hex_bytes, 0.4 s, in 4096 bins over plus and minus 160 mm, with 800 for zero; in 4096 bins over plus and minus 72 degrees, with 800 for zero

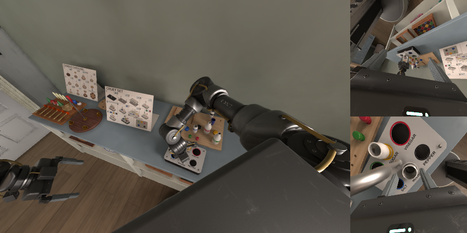R 49 714 282, 19 98 10, 46 1 -89, 57. L -375 496 114, 54 82 19, -33 0 94, 110. Base. Camera 815, 0 76 65, 100 0 0

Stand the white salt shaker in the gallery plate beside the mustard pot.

7C46426927DC7E28907A7800800800800800800000800800800
